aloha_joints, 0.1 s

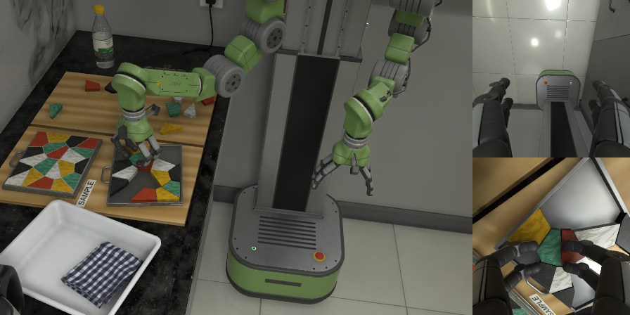R joints 44 -5 48 72 117 151 13, 383 -487 30, 0 0 -100, 49 87 0, 34, tips 19 -25 130, 18 25 131, -18 25 130, -18 -24 130. L joints -22 -36 70 77 123 144 -125, 381 77 26, 0 0 -100, 0 -100 0, 126, tips 18 74 147, 18 -74 147, -18 -74 147, -18 74 147. Torso joints 712. Base. Camera 1406 -172 978, -75 -3 -66, -10 99 7
[-0.382, -0.634, 1.228, 1.337, 2.153, 2.505, -2.178, 1.00, 0.018, 0.074, 0.147, 0.018, -0.074, 0.147, -0.018, -0.074, 0.147, -0.018, 0.074, 0.147, 0.763, -0.094, 0.835, 1.249, 2.046, 2.635, 0.222, 0.27, 0.019, -0.025, 0.130, 0.018, 0.025, 0.131, -0.018, 0.025, 0.130, -0.018, -0.024, 0.130, 0.712, 0.000, 0.000, 0.000]

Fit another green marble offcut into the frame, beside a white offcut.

[-0.382, -0.634, 1.228, 1.337, 2.153, 2.505, -2.178, 1.00, 0.018, 0.074, 0.147, 0.018, -0.074, 0.147, -0.018, -0.074, 0.147, -0.018, 0.074, 0.147, 0.763, -0.096, 0.844, 1.244, 2.040, 2.643, 0.215, 0.27, 0.019, -0.025, 0.131, 0.018, 0.024, 0.130, -0.018, 0.025, 0.130, -0.018, -0.025, 0.130, 0.712, 0.000, 0.000, 0.000]
